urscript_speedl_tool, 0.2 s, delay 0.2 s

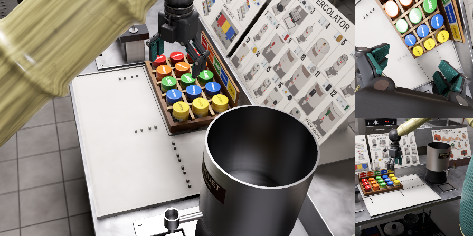R 15 647 864, 0 100 1, 85 0 -53, 110. Camera 842, 2 69 72, 100 -2 0

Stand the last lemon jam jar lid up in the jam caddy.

halt
